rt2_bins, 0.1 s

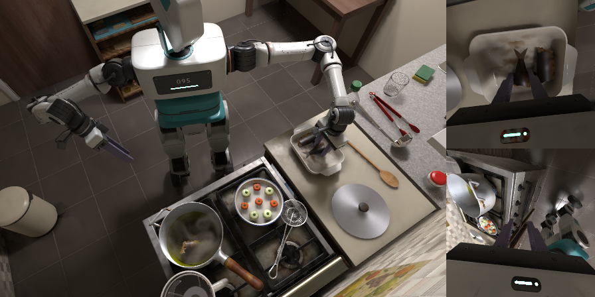R 344 -239 1103, 20 46 -86, -84 -38 -40, 40. L 348 528 931, -3 -1 -100, -95 -31 3, 41. Base. Camera 846 41 1978, -48 7 -88, 16 99 -1

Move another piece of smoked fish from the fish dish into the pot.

0 128 128 128 128 128 128 176 128 128 128 128 128 128 177 128 128 128
